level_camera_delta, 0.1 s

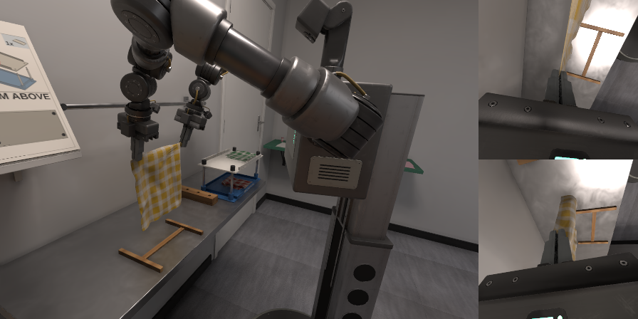R -202 205 885, -27 96 -10, 89 21 -40, 2. L -292 206 679, -15 97 18, 89 22 -40, 2. Base. Camera 487, 2 28 96, 100 -7 0

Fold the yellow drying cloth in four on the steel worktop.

R500500500500501500498 L500500500500500500501 B500500500
